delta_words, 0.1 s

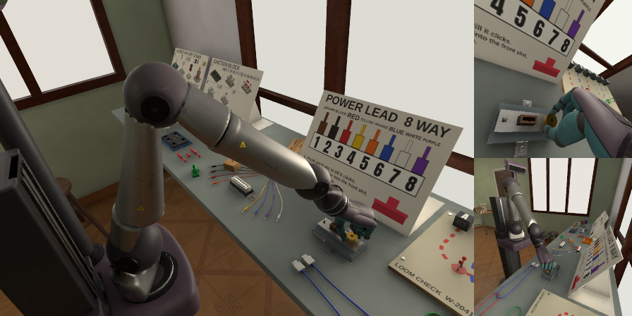R 215 598 527, -1 100 -1, 99 1 16, 11, tips 16 29 124, 15 65 126, 6 45 63, -10 42 56, -22 41 51. Base. Camera 650, -7 53 84, 99 12 0

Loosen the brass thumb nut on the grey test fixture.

R near 1 tipaway 1 ccw 16 close 11t500512497i502487496m500500500r500499500l501500500 B500500500
